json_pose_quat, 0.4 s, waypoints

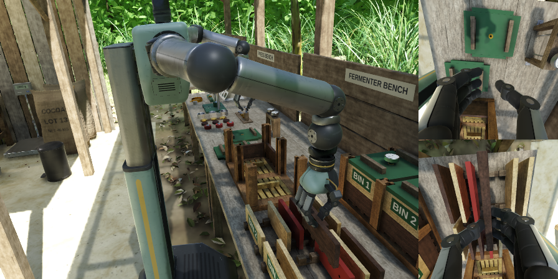R 430 -525 183, -4 0 -100, -99 -11 4, 8, tips 0 -13 144, 23 12 146, 0 12 146, -23 12 146. L 404 431 219, 0 1 -100, 99 10 0, 24, tips 0 22 145, 23 -20 147, 0 -20 147, -23 -20 147. Base. Camera 152 -1165 690, 2 93 -38, 99 -6 -8
{"right": {"position": [0.430, -0.525, 0.183], "rotation": [0.015, 0.744, -0.668, -0.015], "gripper": 0.008, "thumb": [0.000, -0.013, 0.144], "index": [0.023, 0.012, 0.146], "middle": [0.000, 0.012, 0.146], "ring": [-0.023, 0.012, 0.146]}, "left": {"position": [0.404, 0.431, 0.219], "rotation": [0.002, -0.669, -0.743, -0.004], "gripper": 0.024, "thumb": [0.000, 0.022, 0.145], "index": [0.023, -0.020, 0.147], "middle": [0.000, -0.020, 0.147], "ring": [-0.023, -0.020, 0.147]}, "base": [0.000, 0.000, 0.000]}

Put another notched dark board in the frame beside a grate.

{"right": {"position": [0.421, -0.401, 0.259], "rotation": [0.020, 0.744, -0.668, -0.013], "gripper": 0.000, "thumb": [0.000, 0.015, 0.127], "index": [0.023, -0.003, 0.139], "middle": [0.000, -0.006, 0.138], "ring": [-0.023, -0.003, 0.139]}, "left": {"position": [0.405, 0.432, 0.219], "index": [0.023, -0.021, 0.147], "middle": [0.000, -0.021, 0.147], "ring": [-0.023, -0.021, 0.147]}}
